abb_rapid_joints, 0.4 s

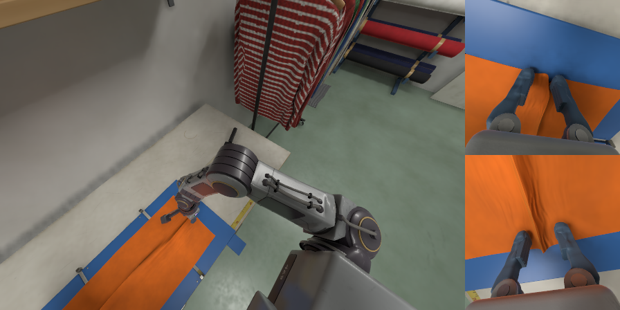R joints 115 -14 13 87 -9 -22 -68, 410 -31 883, 0 26 -97, 100 0 0, 30. L joints 107 46 26 68 47 -24 26, 412 466 882, 0 9 -100, 100 -1 0, 21. Torso joints 532. Base. Head -52 59. Camera 202 -53 1560, 32 -40 -86, -79 -62 0
T_ROB_R: MoveAbsJ [114.5,-13.8,12.6,87.3,-9.2,-21.9,-68.5], vmax, fine, tool0;
T_ROB_R: g_MoveTo 29.9;
T_ROB_L: MoveAbsJ [107.0,45.8,26.2,67.9,46.6,-24.0,25.8], vmax, fine, tool0;
T_ROB_L: g_MoveTo 21.4;
Set_torso [531.9];
Set_base [0.0,0.0,0.0];
Set_head [-51.9,59.2];

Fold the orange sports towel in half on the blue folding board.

T_ROB_R: MoveAbsJ [114.4,-13.8,12.5,87.6,-9.3,-21.3,-68.7], vmax, fine, tool0;
T_ROB_R: g_MoveTo 13.0;
T_ROB_L: MoveAbsJ [106.6,46.1,26.3,68.1,46.1,-23.6,25.9], vmax, fine, tool0;
T_ROB_L: g_MoveTo 6.3;
